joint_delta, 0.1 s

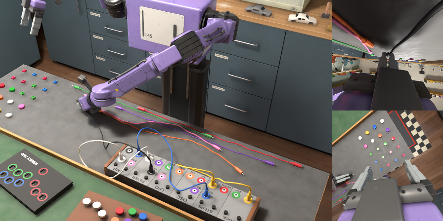R joints 66 117 137 128 66 102 -170, 355 -479 252, 39 -19 -90, -43 -90 0, 94. L joints 103 -1 49 73 18 -44 91, 456 -174 30, -23 -74 -63, 94 -35 6, 10. Torso joints 727. Base. Camera 1394 691 972, -70 -37 -62, -46 89 0

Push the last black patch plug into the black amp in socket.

R500500500501500500500500 L656490469598460549529490 B500500500
